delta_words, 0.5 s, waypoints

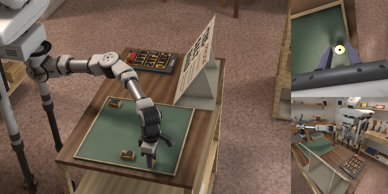R -31 1189 1127, 0 100 -1, -29 -1 -96, 38. Base. Camera 1226, -3 61 79, 100 5 0

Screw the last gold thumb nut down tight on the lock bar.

R right 0 close 21
